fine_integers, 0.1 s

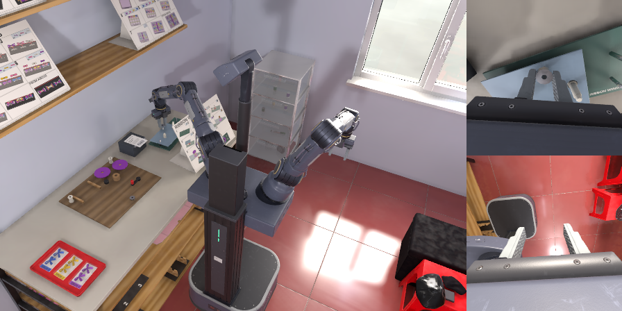R 297 -365 306, 0 0 -100, -1 -100 0, 62. L 336 714 71, 0 0 -100, 94 -33 0, 27. Base. Camera -1192 -511 1441, 69 33 -64, 46 -89 4
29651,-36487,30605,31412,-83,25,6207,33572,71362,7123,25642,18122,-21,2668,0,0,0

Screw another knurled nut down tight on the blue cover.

29633,-36469,30615,31418,-83,36,6207,33562,71362,6614,25630,18123,-15,1606,-2,4,-1
